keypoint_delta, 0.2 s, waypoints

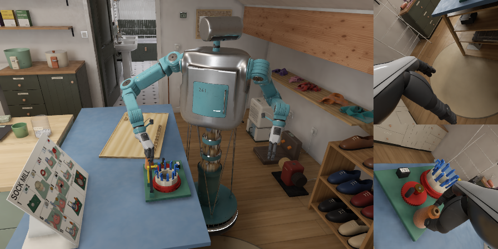R -181 717 1025, 0 100 0, 52 1 -85, 17, tips 15 24 124, 15 69 125, 7 45 63. L 456 705 1093, 2 99 15, 29 -14 94, 96, tips 15 12 123, 21 -106 124, 4 -106 125. Base. Camera 794, 1 45 89, 100 -1 0

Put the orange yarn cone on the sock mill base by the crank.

R500499500507500489493499512t500501500i500499500m500500500 L500500500 B500500500
